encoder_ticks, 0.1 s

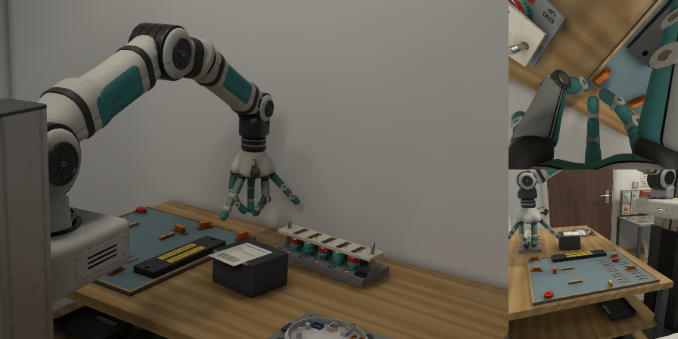R joints 2 61 57 0 62 -68, 765 -28 89, 0 0 -100, 41 91 0, 18, tips 0 -16 144, 112 -36 130, 10 14 145, -10 14 145, -112 -36 130. Torso joints 739. Base. Camera -781 -792 644, 87 43 -26, 45 -89 4
2075,2737,2698,2047,2754,1273,18,0,-16,144,112,-36,130,10,14,145,-10,14,145,-112,-36,130,739,0,0,2048

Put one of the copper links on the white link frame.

2056,2769,2679,2049,2741,1198,15,0,-16,145,112,-36,130,10,14,145,-10,14,145,-112,-36,130,739,0,0,2048
